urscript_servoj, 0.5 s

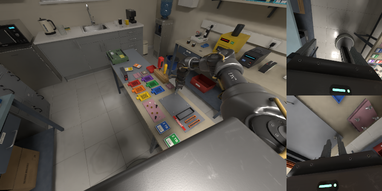R joints 86 46 -124 58 -56 16 -132, 558 -541 58, 0 0 -100, 86 -50 0, 20. L joints -30 139 34 103 -72 38 136, 478 416 437, 0 0 -100, 0 -100 0, 110. Torso joints 871. Base. Camera 122 -30 702, 59 -25 -77, -39 -92 0
servoj([1.4949, 0.8090, -2.1612, 1.0165, -0.9770, 0.2708, -2.3068]) # right
rq_move(208) # right
servoj([-0.5173, 2.4301, 0.5904, 1.7912, -1.2641, 0.6720, 2.3721]) # left
rq_move(0) # left
set_torso([0.871])
set_base([0.000, 0.000, 0.0000])

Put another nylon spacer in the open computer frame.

servoj([1.5774, 0.9190, -2.0825, 1.4640, -1.0689, 0.0531, -2.0564]) # right
rq_move(194) # right
servoj([-0.5164, 2.4292, 0.5901, 1.7917, -1.2643, 0.6716, 2.3718]) # left
set_base([0.000, 0.000, 0.0003])
